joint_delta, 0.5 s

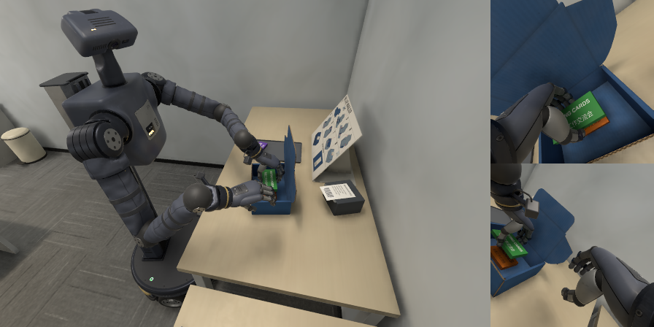R joints 10 13 19 125 45 -79 -24, 524 -267 194, 43 19 -88, 80 37 47, 42, tips 14 18 124, 21 75 125, 4 75 125, -13 75 122, -27 77 109. L joints 61 10 -76 88 26 -84 71, 572 -43 86, -1 0 -100, -100 2 1, 54, tips 15 -9 124, 21 -78 126, 4 -78 125, -13 -78 121, -28 -90 109. Torso joints 663. Base. Camera 513 -735 721, -5 79 -62, 100 2 -6

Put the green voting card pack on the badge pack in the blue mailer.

R500500500500500500500499t500500500i499501500m500500500 L457494480456457558509485t500487499i500506499m499505499r500501500l500500500 B500500500
